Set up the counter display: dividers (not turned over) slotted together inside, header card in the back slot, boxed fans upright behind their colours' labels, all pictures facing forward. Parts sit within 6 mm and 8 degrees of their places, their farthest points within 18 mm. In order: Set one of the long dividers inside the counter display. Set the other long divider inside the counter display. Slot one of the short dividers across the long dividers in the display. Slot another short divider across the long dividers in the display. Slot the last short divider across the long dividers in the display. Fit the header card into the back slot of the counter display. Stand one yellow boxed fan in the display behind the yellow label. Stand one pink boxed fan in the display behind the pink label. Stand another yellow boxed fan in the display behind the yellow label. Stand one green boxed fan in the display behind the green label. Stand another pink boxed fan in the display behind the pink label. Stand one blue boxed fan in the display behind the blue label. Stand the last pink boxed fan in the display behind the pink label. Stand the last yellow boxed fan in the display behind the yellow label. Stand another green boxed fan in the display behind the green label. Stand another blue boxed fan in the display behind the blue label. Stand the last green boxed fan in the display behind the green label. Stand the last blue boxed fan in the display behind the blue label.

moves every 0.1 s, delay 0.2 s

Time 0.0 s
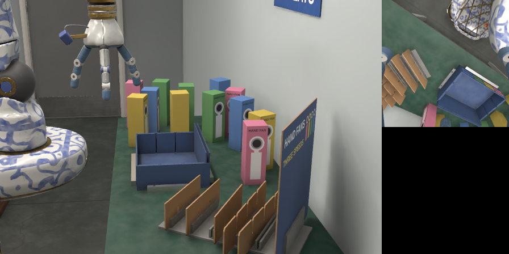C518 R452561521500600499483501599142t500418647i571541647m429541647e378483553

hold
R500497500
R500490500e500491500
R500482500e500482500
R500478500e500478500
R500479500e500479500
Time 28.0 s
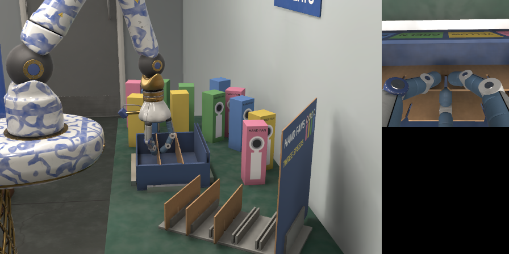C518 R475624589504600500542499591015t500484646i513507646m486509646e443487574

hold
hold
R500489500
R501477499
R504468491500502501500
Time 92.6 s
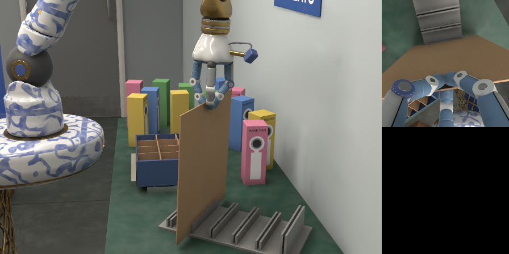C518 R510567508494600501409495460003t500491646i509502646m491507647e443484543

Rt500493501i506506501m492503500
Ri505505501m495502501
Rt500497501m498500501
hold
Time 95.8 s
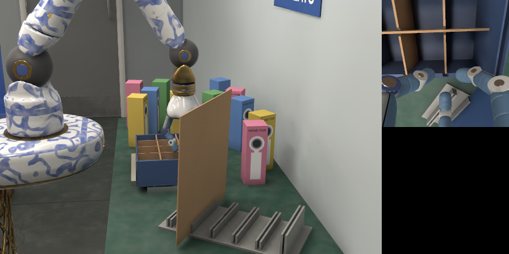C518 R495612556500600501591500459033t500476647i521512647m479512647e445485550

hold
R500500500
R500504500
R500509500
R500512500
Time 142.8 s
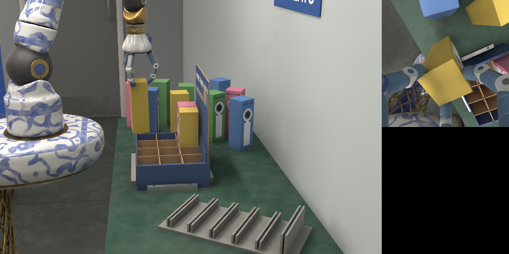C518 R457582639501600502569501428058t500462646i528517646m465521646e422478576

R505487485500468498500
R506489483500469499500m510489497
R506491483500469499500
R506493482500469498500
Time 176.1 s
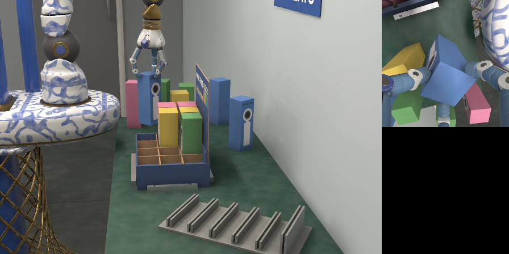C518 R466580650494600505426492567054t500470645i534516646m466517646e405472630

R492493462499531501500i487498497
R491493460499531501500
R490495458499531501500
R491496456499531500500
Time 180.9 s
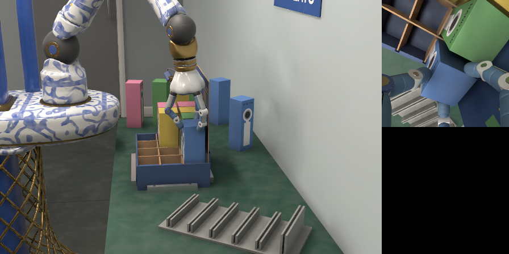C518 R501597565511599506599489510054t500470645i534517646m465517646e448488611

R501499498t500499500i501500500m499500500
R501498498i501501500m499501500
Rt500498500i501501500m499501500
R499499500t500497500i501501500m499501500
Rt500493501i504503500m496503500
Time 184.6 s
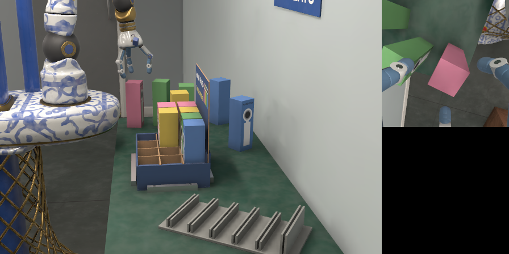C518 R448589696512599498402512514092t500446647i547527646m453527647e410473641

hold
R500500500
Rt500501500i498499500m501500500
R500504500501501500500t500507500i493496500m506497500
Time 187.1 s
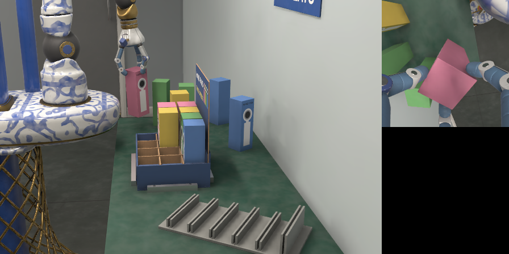C518 R451584683511599503429506570058t500467646i535518646m467518646e402471633

R506495475504532502500
R506496474504532502500
R506496474504532503500
R505497474504532503500
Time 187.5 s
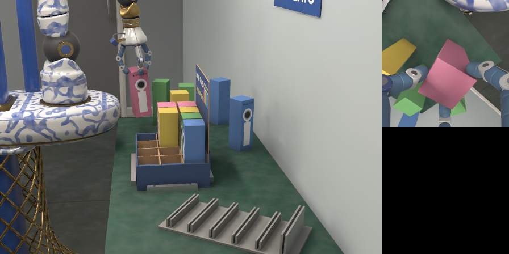C518 R454581672510599505469498595058t500467646i535518646m467518646e395471628

R506497474504532503500
R507496473503532504500t500505499i486496497m513497497
R507495472503532504500
R507495472503532504500
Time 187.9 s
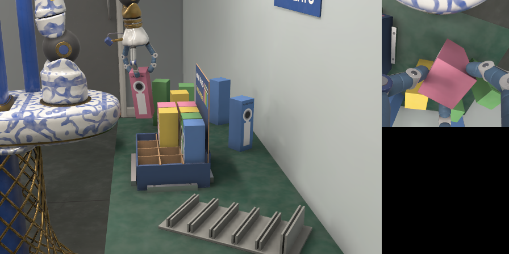C518 R457580660508599508518491598058t500467646i535518646m467518646e391472626

R507494472503532505500
R507493471502532505500
R504493469502532506500
R500492467502531506500
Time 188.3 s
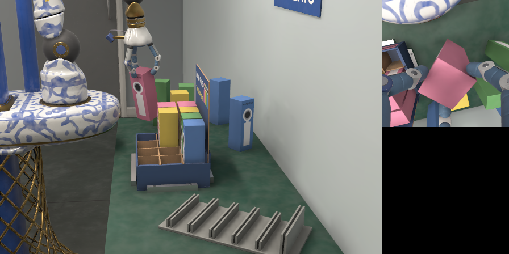C518 R460578648506599510562489577058t500467646i535519647m467518646e389472627

R497492465501531507500
R495492459500530507500
R494492453499527507500
R498495449499519505500
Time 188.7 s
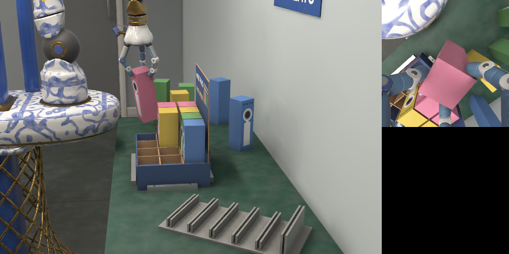C518 R460575634501599511592494539058t500467646i535519647m467519646e388472627

R503500449498510503500
R506508459m513498497
R506515473498499500500
R504512487
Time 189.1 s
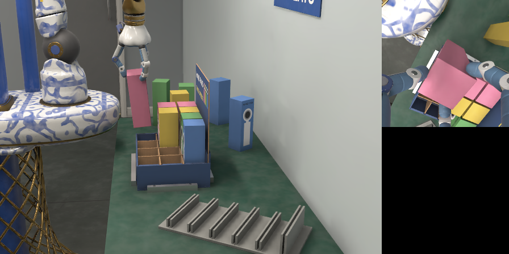C518 R459573612497599512599502510058t500467646i535519647m467519646e393472627

hold
R500500500
R500500500t500504499i485496496
hold
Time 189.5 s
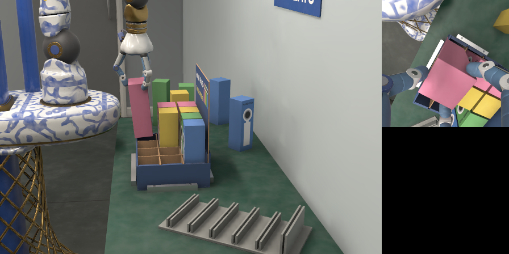C518 R461577605497599510599502511058t500467646i535519647m467519646e399471626

R502501502500499499500
R505502505500499498500
R505503505500499498500
R503504503
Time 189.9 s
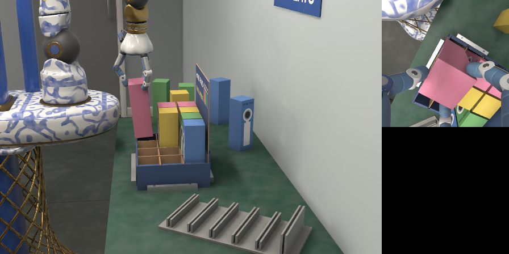C518 R461578605497599510599501511058t500467646i535519646m467519646e399471626

R501504501
R501504500
R498502500
R495501499
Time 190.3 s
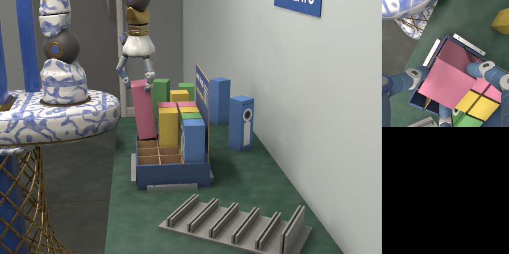C518 R463580607499600510599500512058t500467646i535519646m467519646e401471626

R496500498
R499501497
R503504501498500501500
R506509506496500503500
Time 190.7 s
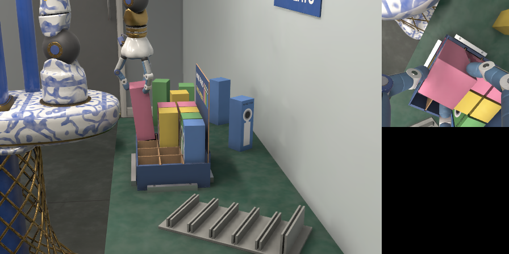C518 R461580606499600510599500512058t500467646i535519646m467519646e400471626

R509517511494500505500
R511523513493501506500
R508526511494501505500
R504527506t500503499
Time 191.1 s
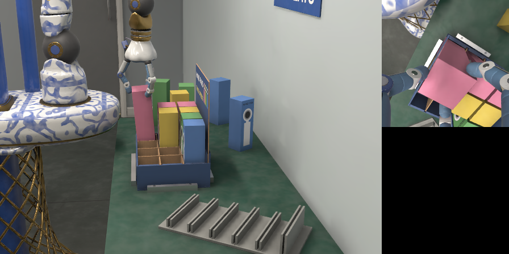C518 R464585608495600504599505512058t500467646i535519646m467519646e406472626

R501521502499500501500
R500513500
R500506500
R500501500500500499500
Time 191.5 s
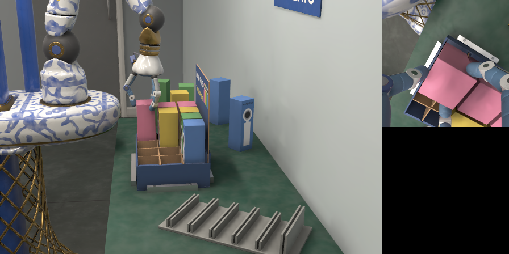C518 R466596611489599499599511511058t500467646i535519646m467519646e419473626

hold
hold
R499500500t500502499i491498498m508498498
Rt500501500i498500500m501500500
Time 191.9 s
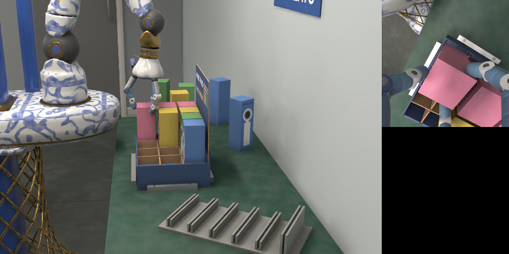C518 R466598611490599499599510511058t500467646i535519646m467519646e420474626

R499499500t500499500i501500500m499500500
R499498500t500498500i501501500m499501500
Rt500497500i501501500m499501500
Rt500497500i501501500m498501500
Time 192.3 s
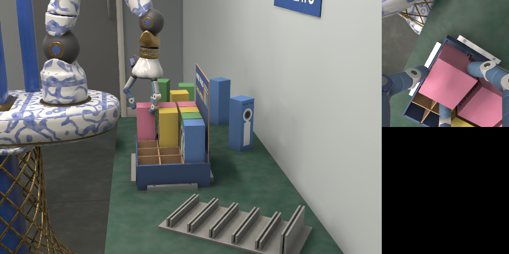C518 R466598611490600499599510511061t500466646i537520647m465520646e420474626

Rt500490500i506504500m494504500
Rt500490501
R500499500t500496501i501501500m500501500
R500490500t500495500i503502500m497502500
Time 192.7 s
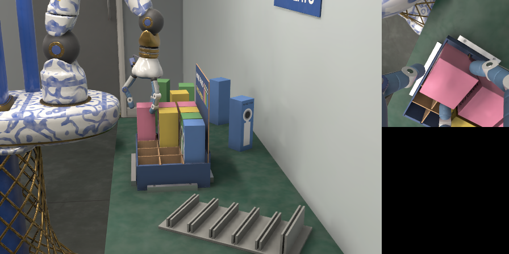C518 R465597611490599499599510511071t500459646i540522647m461522646e419474626

R500479501t500490500i507505500m493504500
R504472509499508500500i506504500
R511471520499519499500i503502500
R516480528498526498500
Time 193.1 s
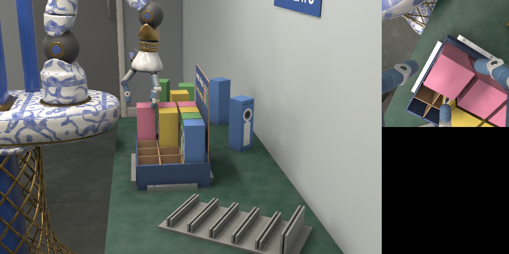C518 R466591612490600499599510509086t500449647i546526647m456525647e415473626

R518490532498530498500
R519497534498532498500
R519500534499533498500
R518502534499533497500
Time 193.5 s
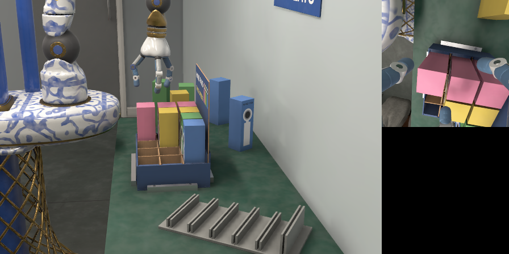C518 R473584624493600499595507470092t500446647i547527647m453527646e411472628

R519503534499533497500
R519503533499533497500
R519504533500533497500
R518506534500533497500
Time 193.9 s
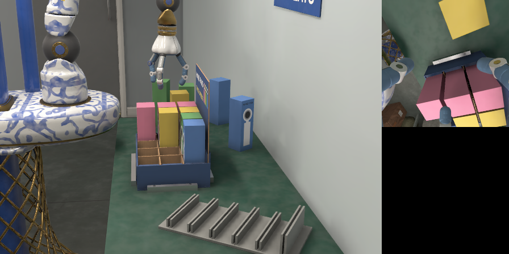C518 R481585639495600499569502428092t500446647i547527647m453527646e417473631

R518509533500532497500
R515514526501525498500
R510518518501517498500
R505514508500510499500
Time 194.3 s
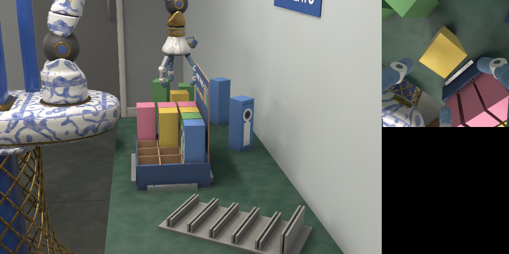C518 R489588654499600500529500404092t500446647i547527647m453527646e425475636

hold
R500500500
hold
Rt500502500i499499500m502499500
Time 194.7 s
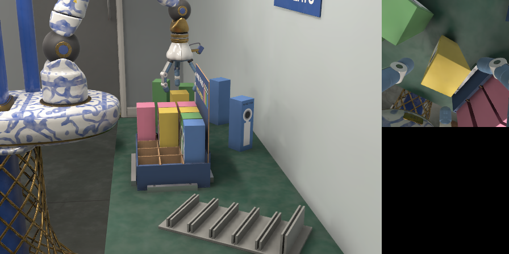C518 R491593657499600500517500401092t500446647i547527647m453527646e431478639

R499503500501499499500t500507500i494497500m506496500
R499507500t500512500i490494500m511494500
R499509500t500512500i490494500m510494500
R500509500500499500500t500512500i490494500m510494500
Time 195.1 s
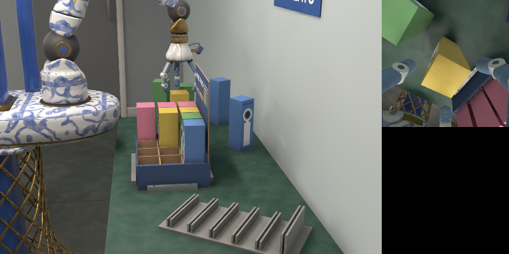C518 R490594657500600501518501402084t500450647i544525647m457525646e431478639

R500507499t500512500i489494500m510494500
R500505499t500512500i493496500m499500500
R500504500t500501500i498500500m502500500
Rt500502498i493497498m508497498
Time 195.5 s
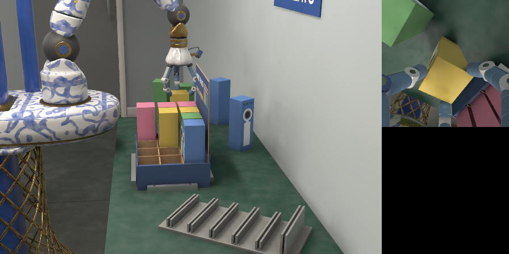C518 R490597657500600501519501402060t500466647i535519647m465519647e433478639

Rt500505498i489494497m514493497
Rt500507498i487494497m514493497
Rm513495497
R500494499
R500483498t500506498i487496497
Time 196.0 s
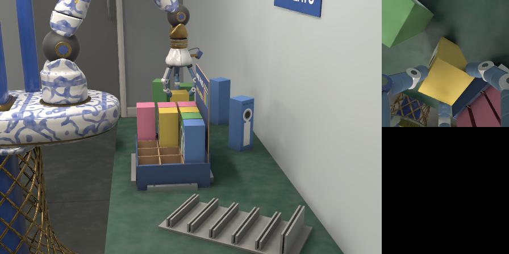C518 R490597657501600501519501402058t500467646i535518646m466518646e433479640

R497469494501497500500
R493458489501491500500
R489455485501486500500
R486456482501484500500
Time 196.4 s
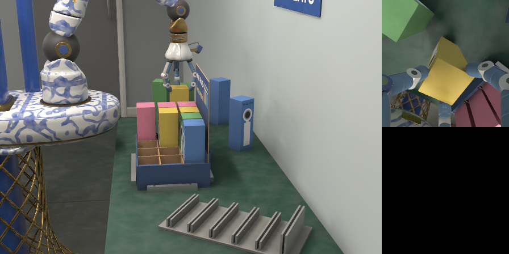C518 R490590656501600501520501402058t500467646i534518646m466518646e428477638

R485459479502483499500
R485461478502482499500
R485464477501481499500
R486466476501481499500
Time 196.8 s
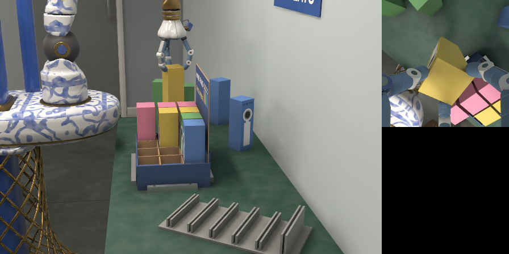C518 R485571648502600504542503409058t500467646i534518646m466518646e412472631

R486470475501482499500
R486473472500482499500
R487476470500481499500
R487479468500481499500
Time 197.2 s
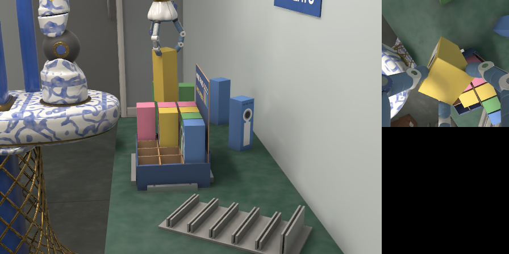C518 R478557638503600506565503424058t500467646i534518646m466518646e398471627

R487483465500482498500
R487486463500482498500i487496497m514496497
R488490460499482498500
R489494458499482498500
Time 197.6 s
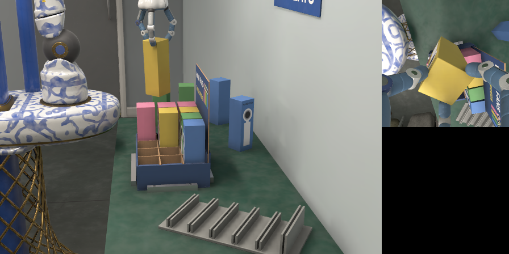C518 R473548624504600508583501445058t500467646i534518646m466518646e389472625

R489499457499482498500
R489502458499482498500
R489508460498482498500
R490515462498482497500i486497497m513496497
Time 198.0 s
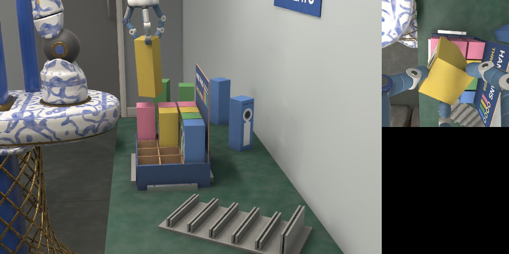C518 R467545607506599509595497469058t500467646i534519646m466519646e386473623

R492527469499483497500
R494539478499485497500
R497546488499488497500
R499548497500491498500
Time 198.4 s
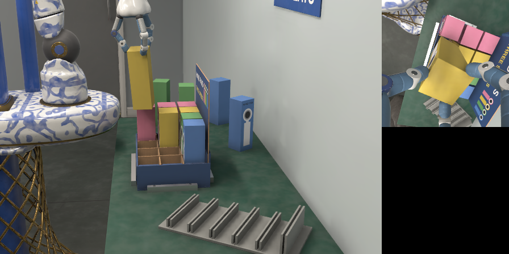C518 R463552591507599510600493496058t500467646i534519646m466519646e388473622

R500541502500495499500
R501531503500498499500
R500518501
hold
